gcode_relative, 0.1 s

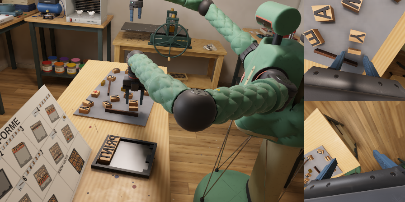R 857 -501 300, 0 0 -100, -22 -98 0, 110. L 678 231 60, 0 0 -100, -98 -19 0, 55. Base. Camera 456 1272 652, 12 -87 -48, -98 -17 8

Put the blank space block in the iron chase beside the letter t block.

T2 G91 G1 X0.3 Y1.4 Z-1.0
